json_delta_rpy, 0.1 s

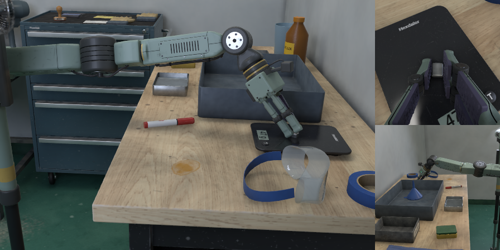R 119 -854 46, -34 -57 -75, -87 49 2, 17. Camera -896 -634 439, 93 3 -37, 4 -100 3

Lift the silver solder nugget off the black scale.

{"arm": {"grip": 0.00}}
